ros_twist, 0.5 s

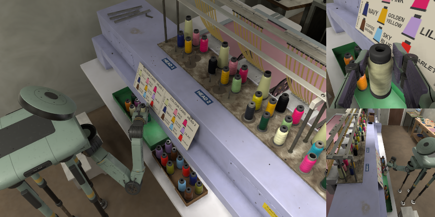R 612 56 286, 57 78 -25, 81 -59 0, 40. Base. Camera 188 -1024 1561, 31 59 -75, 85 -53 -7

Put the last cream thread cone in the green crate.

twist: {linear: {x: -0.002, y: 0.126, z: -0.210}, angular: {x: 0.00, y: 0.01, z: 0.44}}
gripper: {position: 0.020}
cmd_vel: {linear: {x: 0.000, y: 0.000}, angular: {z: 0.000}}
